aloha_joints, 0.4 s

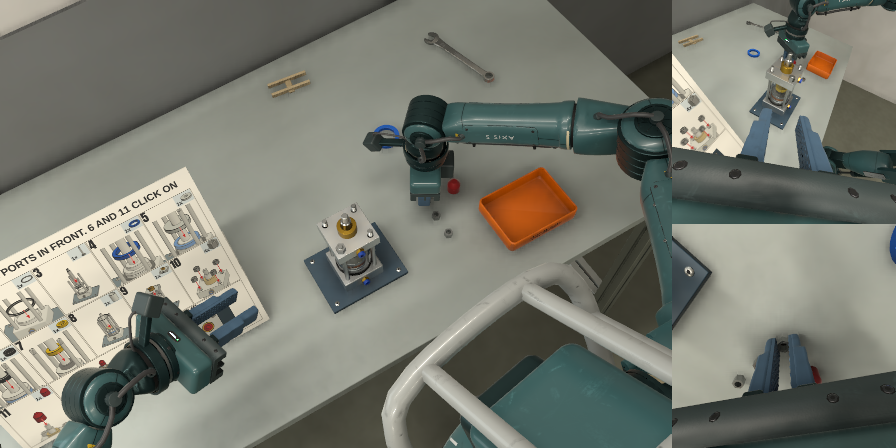R joints 90 32 -102 78 -87 77 -12, 542 -177 19, 1 1 -100, 85 -53 0, 12. L joints 87 81 -80 121 -49 44 -44, 422 180 223, 30 -83 -47, -94 -34 0, 28. Torso joints 336. Base. Camera 43 138 1019, 46 -14 -88, -47 -88 -11
[1.514, 1.406, -1.403, 2.115, -0.852, 0.772, -0.774, 0.26, 1.574, 0.558, -1.787, 1.369, -1.523, 1.351, -0.211, 0.11, 0.336, 0.000, 0.000, 0.000]

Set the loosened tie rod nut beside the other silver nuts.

[1.514, 1.406, -1.403, 2.114, -0.852, 0.772, -0.774, 0.26, 1.567, 0.553, -1.790, 1.364, -1.531, 1.345, -0.203, 0.00, 0.336, 0.000, 0.000, 0.000]
